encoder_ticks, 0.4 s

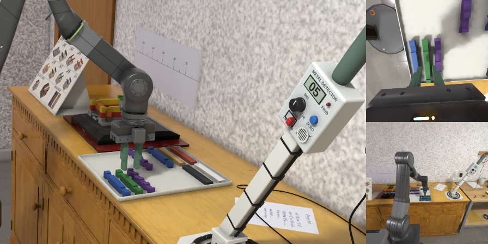R joints 14 35 92 0 53 -106, 492 -178 66, 0 0 -100, 100 2 0, 26. Torso joints 443. Base. Camera -40 -1327 559, 49 83 -27, 87 -48 10
2211,2443,3095,2048,2656,846,26,443,0,0,2048

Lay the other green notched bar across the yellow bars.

2210,2452,3101,2044,2641,849,26,443,0,0,2048
